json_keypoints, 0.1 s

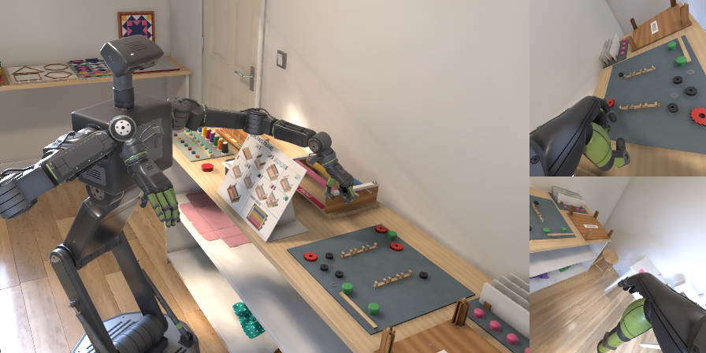R 401 -269 1172, 0 0 -100, 100 -8 0, 96, tips 15 -12 123, 21 106 124, 4 106 125, -13 107 122, -28 104 102. L 609 432 960, -1 -1 -100, -100 -3 1, 19, tips 17 -23 107, 17 -71 108, 6 -44 74, -10 -41 66, -22 -39 60. Base. Camera 1207 -1142 1857, -45 78 -44, 85 52 6
{"right": {"points": [401.0, -268.3, 1291.8, 343.3, -264.2, 1171.8, 459.0, -273.5, 1171.9], "thumb": [15.0, -12.1, 123.1], "index": [21.1, 105.7, 124.2], "middle": [4.0, 106.3, 125.3], "ring": [-12.5, 106.7, 121.6], "little": [-28.1, 104.4, 102.2]}, "left": {"points": [610.1, 433.0, 1080.4, 589.7, 431.4, 960.6, 628.6, 432.6, 960.3], "thumb": [17.1, -23.3, 106.6], "index": [17.2, -70.6, 107.6], "middle": [6.4, -43.8, 74.3], "ring": [-9.6, -40.6, 66.0], "little": [-21.6, -39.2, 59.8]}, "base": [0.0, 0.0, 0.000]}

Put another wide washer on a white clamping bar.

{"right": {"points": [400.9, -268.5, 1291.9, 343.4, -264.3, 1171.7, 459.0, -273.7, 1172.0], "thumb": [14.9, -12.0, 123.1]}, "left": {"points": [637.4, 379.8, 1071.8, 617.8, 375.5, 951.9, 656.1, 381.9, 951.7], "thumb": [17.1, -23.1, 106.6], "index": [17.2, -70.7, 107.5], "middle": [6.4, -43.8, 74.5], "ring": [-9.5, -40.6, 66.1], "little": [-21.4, -38.5, 59.1]}}
